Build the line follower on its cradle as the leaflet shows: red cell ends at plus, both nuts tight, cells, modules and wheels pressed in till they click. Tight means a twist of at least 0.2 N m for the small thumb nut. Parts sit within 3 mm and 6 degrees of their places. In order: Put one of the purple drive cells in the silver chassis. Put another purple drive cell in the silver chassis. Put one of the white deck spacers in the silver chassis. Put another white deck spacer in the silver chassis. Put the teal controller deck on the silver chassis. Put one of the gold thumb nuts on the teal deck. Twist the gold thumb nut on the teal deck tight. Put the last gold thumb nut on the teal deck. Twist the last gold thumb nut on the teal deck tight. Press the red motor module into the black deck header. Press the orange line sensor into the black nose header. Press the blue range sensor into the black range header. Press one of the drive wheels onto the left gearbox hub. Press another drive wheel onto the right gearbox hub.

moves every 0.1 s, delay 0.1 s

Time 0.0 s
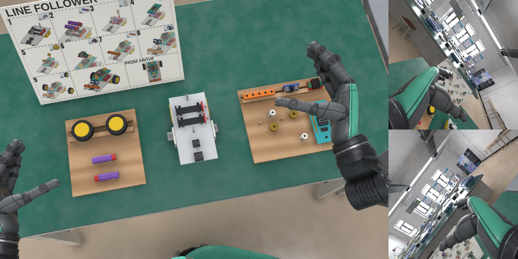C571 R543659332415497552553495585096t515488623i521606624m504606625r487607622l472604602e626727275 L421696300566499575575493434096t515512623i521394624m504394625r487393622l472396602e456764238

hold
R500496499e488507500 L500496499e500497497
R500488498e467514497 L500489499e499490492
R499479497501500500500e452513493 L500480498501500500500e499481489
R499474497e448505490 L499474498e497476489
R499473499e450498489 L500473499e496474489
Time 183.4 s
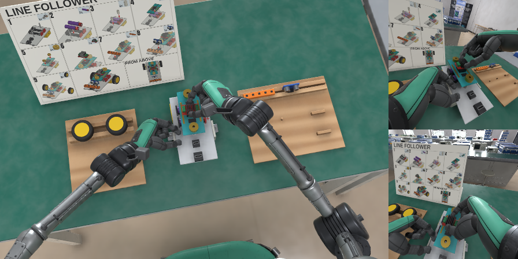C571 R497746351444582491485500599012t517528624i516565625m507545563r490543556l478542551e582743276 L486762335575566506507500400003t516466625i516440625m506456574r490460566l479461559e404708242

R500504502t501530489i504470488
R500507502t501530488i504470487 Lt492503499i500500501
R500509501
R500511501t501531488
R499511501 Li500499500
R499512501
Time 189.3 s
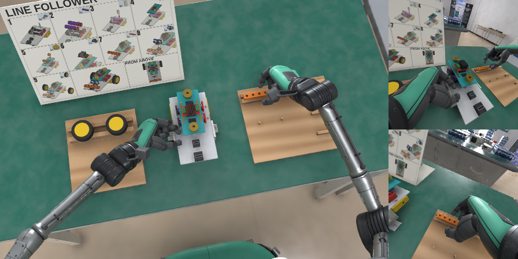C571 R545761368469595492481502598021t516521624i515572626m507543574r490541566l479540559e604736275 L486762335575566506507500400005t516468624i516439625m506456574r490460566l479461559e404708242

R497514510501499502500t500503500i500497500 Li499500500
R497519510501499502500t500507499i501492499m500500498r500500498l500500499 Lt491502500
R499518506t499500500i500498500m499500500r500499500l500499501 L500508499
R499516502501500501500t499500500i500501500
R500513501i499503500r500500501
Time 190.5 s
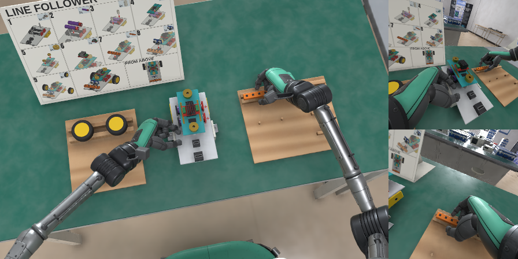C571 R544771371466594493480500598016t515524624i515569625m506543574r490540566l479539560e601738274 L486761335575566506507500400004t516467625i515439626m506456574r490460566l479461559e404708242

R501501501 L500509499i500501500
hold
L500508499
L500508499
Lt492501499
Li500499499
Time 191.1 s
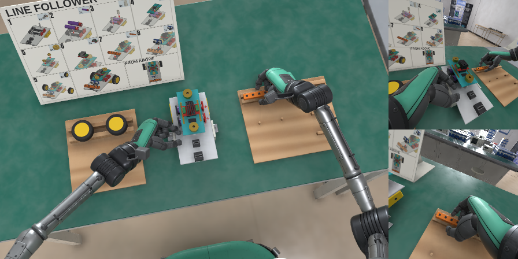C571 R544771371466594493480500598016t515524624i515569625m506543574r490540566l479539560e602738274 L486762335575566506507500400003t516467624i516440626m506456574r490460566l479461559e404708242

Rt500504500i500496500
hold
Rt500504500i500496500
Rt500503500i500496500
Rt500503500i500496500
Rt500503500i500495500 Lt491502500
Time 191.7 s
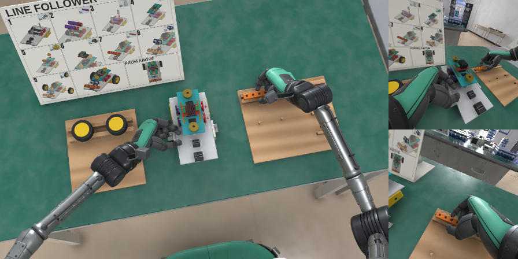C571 R544771371466594493480500598008t515530624i515563625m506543574r490540566l479539560e602738274 L486762335575566505507500400003t516466624i516440625m506456574r490460566l479461559e404708242

Rt500503500i500495500 Li499500501
Rt500503500i500495500
Rt500504501i500500499 Li500499501
Rt501503499i501495498r500500499l500501499
Rt501508497i502490497m500500497r500500497l501501498
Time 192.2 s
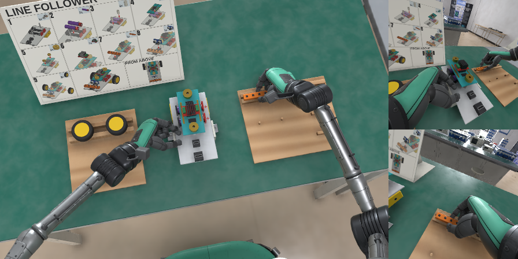C571 R544771371466594493480500598005t515532625i515561625m506543574r490540566l479539560e602738274 L486762335575566506507500400003t516467624i516441626m506456574r490460566l479461559e404708242

Rt501512496i502486496l501500497
R500493501m500500497r500500497l501500497 Li499498500
R499479500m500500497r500500497
R492467493m500500497r500500497l501500498
R481461480t501512496m500500497r500500497l500500498
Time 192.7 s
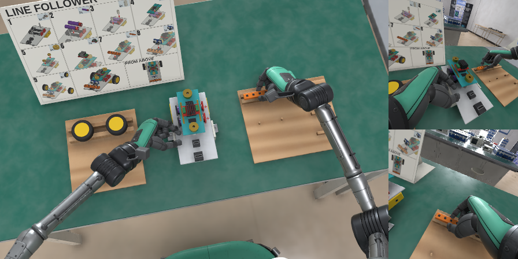C571 R543764370466594494480500598003t515533624i516559625m506544570r490540561l479539556e602737275 L486762335575566505507500400003t516467624i516440625m506456574r490460566l479461559e404708242

R469463466 Li499498500
R461468458m500500497r500501497l500500498
R456475453
R454482451499500500500m500500497r500501498l500501498
R454488450 Li499498501
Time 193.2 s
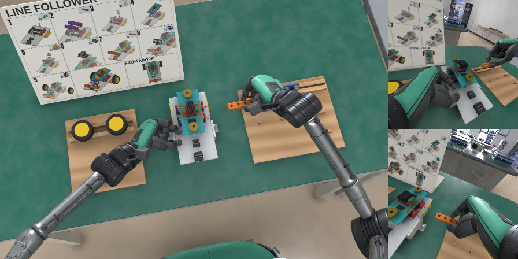C571 R525749349466594494481499598003t515533624i516559625m506544566r490541558l479540553e600740272 L486762335575566505507500400003t516466624i516440625m506456574r490460566l479461559e404708242

R453495449m500500497r499501499
R455501450500500500500
R457504453m500501498r500501499l500501499
R466509463e485509492
R480514478499500500500
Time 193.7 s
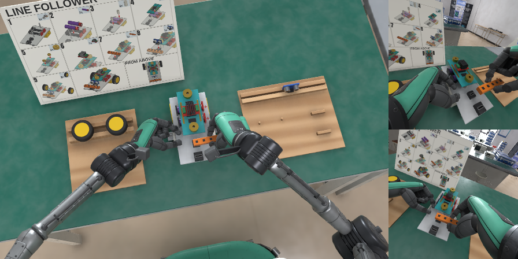C571 R504749325466594495481499598004t515533624i516559625m506545562r490542556l478541551e591746267 L486762335575566506507500400003t516467624i516440626m506456574r490460566l479461559e404708242

R492516491
R497510498
R499504501
Li499497500
R500501501 Lt491502500
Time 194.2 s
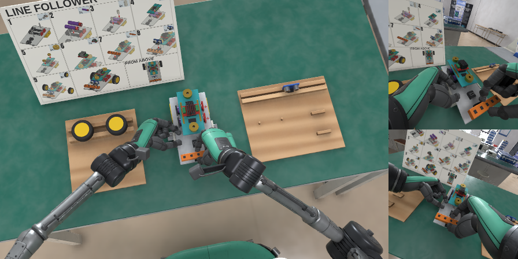C571 R501753322466594494481500598004t515533624i516559625m506545562r490542556l478541551e591747265 L486762335575566506507500400003t516467624i516440625m506456574r490460566l479461559e404708242

hold
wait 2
R500501502
R501503503498502500500
R501504504
R501504503
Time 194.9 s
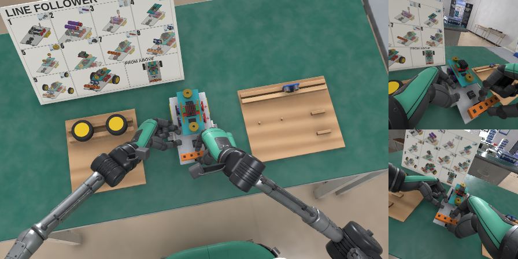C571 R502754323466594493483501599004t515533624i516559625m506545562r490542556l478541551e590748265 L486762335575566506507500400004t516466624i515439625m506456574r490460566l479461559e404708242

R500503502
R500503501 Li499499501
R500503501499500499500
R500504501
R500504501500500500500 Li500499500
